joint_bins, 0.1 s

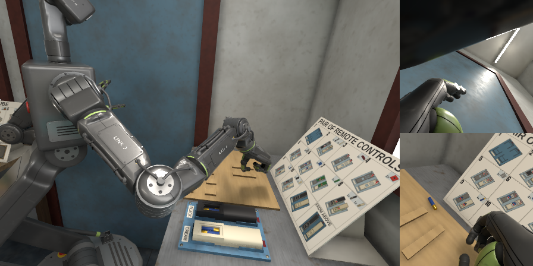R joints 28 57 -16 98 46 -70 41, 538 -413 71, 11 16 -98, 94 -35 5, 8, tips 18 31 106, 18 63 107, 6 44 74, -10 40 66, -21 39 60. L joints -45 16 -17 139 6 66 -5, 217 147 264, 84 -24 49, 44 -24 -86, 96, tips 15 12 123, 21 -106 124, 4 -106 125, -13 -107 122, -28 -104 102. Torso joints 361. Base. Camera -17 -821 435, 56 76 -33, 81 -57 8

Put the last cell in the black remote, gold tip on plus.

147 107 116 109 102 116 148 20 128 128 128 128 128 128 128 128 128 128 128 128 128 128 128 128 128 128 128 128 128 128 255 128 128 128 128 128 128 128 128 128 128 128 128 128 128 128 128 128 128 128
